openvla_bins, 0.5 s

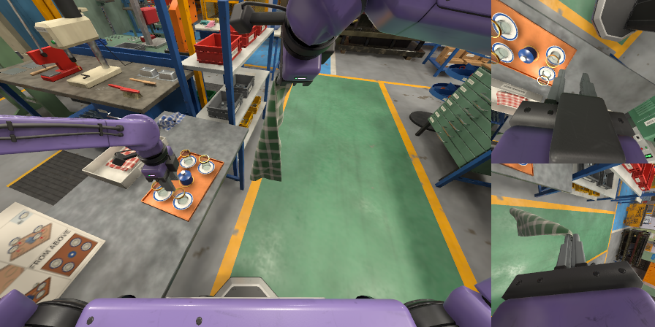R 82 -183 344, 1 -9 100, 0 -100 -9, 2. L -239 62 531, 0 64 77, -1 77 -64, 31. Base. Head 0 50. Camera 1541, 0 -64 -77

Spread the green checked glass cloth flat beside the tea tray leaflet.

128 128 128 128 128 128 14 128 128 128 128 128 128 85 128 128 176 128 128
